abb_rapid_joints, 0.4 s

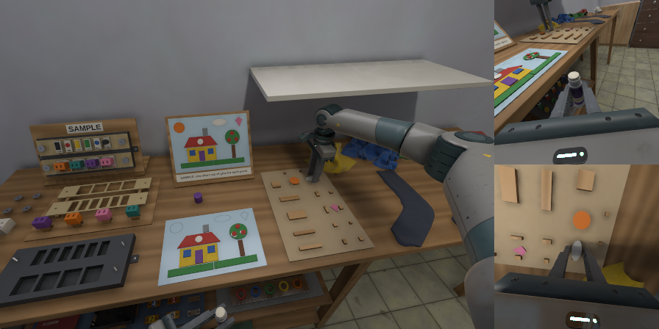R joints 81 46 -89 72 -94 83 -61, 704 -407 831, 0 0 -100, 100 -5 0, 35. L joints 54 43 -126 141 -41 -51 -97, 321 1 775, 42 -80 -42, -88 -47 0, 27. Torso joints 670. Base. Head -12 39. Camera 139 -18 1406, 76 -16 -63, -21 -98 0
T_ROB_R: MoveAbsJ [81.1,46.1,-89.0,72.2,-94.2,82.7,-61.0], vmax, fine, tool0;
T_ROB_R: g_MoveTo 34.9;
T_ROB_L: MoveAbsJ [54.0,42.9,-126.4,140.5,-41.3,-51.1,-97.2], vmax, fine, tool0;
T_ROB_L: g_MoveTo 26.6;
Set_torso [669.8];
Set_base [0.0,0.0,0.0];
Set_head [-11.9,39.0];

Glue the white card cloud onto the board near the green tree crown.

T_ROB_R: MoveAbsJ [80.7,46.0,-89.1,72.0,-94.4,82.3,-61.4], vmax, fine, tool0;
T_ROB_L: g_MoveTo 0.3;
Set_base [0.1,0.0,0.0];
